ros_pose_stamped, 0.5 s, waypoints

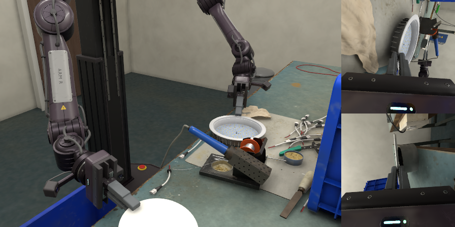R 523 -554 59, 98 -13 -17, -17 3 -98, 5. L 505 4 37, 30 -83 -46, 16 -43 89, 5. Camera 853 -907 471, -51 75 -41, 83 56 -1
right_pose: {position: {x: 0.5228, y: -0.5536, z: 0.0586}, orientation: {x: -0.502, y: 0.578, z: -0.482, w: 0.425}}
right_gripper: {position: 0.0047}
left_pose: {position: {x: 0.5046, y: 0.0039, z: 0.0367}, orientation: {x: 0.842, y: 0.149, z: 0.088, w: 0.511}}
left_gripper: {position: 0.0045}

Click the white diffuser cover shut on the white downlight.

right_pose: {position: {x: 0.5178, y: -0.5538, z: 0.0889}, orientation: {x: -0.503, y: 0.578, z: -0.482, w: 0.425}}
right_gripper: {position: 0.0006}
left_pose: {position: {x: 0.5047, y: 0.0042, z: 0.0356}, orientation: {x: 0.844, y: 0.149, z: 0.088, w: 0.508}}
left_gripper: {position: 0.0000}
